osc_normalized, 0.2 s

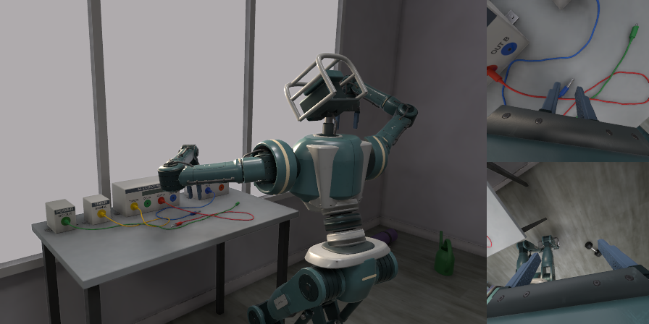R 361 -421 364, 0 0 -100, 0 -100 0, 110. L 492 298 81, 20 -20 -96, -70 -71 1, 30. Base. Camera -938 896 562, 85 -49 -21, -50 -87 2

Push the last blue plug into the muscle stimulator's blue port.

[0.000, 0.000, 0.000, 0.000, 0.000, 0.000, -1.00, -0.061, 0.070, -0.103, 0.033, 0.017, -0.262, 0.46, 0.000, 0.000, 0.000]
